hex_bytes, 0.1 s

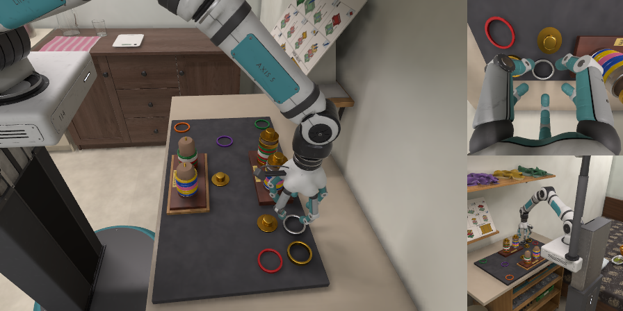R 164 537 413, -1 100 0, 74 1 67, 66, tips 0 -41 147, 39 -13 147, 24 33 147, -24 33 147, -39 -12 146. Base. Camera 1464, 2 67 74, 100 -3 0

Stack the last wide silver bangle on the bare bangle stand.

7DD816871800800800956800800800800800800800800800800800800800800800800800800
